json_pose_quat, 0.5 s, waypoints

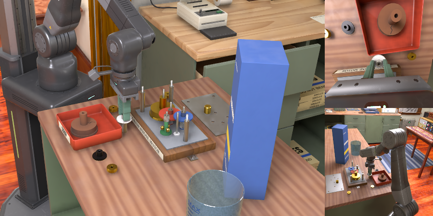R 517 -134 65, 0 0 -100, -89 45 0, 25. Base. Camera 1363 -1047 850, -52 68 -52, 78 63 3
{"arm": {"position": [0.517, -0.134, 0.065], "rotation": [0.000, -0.524, 0.852, 0.002], "gripper": 0.025}, "base": [0.000, 0.000, 0.000]}

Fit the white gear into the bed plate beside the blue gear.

{"arm": {"position": [0.518, -0.134, 0.065], "gripper": 0.000}}
